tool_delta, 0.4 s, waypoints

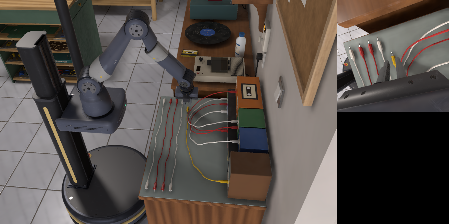R 48 1101 1254, 4 95 30, 99 0 -12, 18. Base. Camera 1154, -3 68 73, 100 5 0

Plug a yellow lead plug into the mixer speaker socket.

R489498535 B500500500
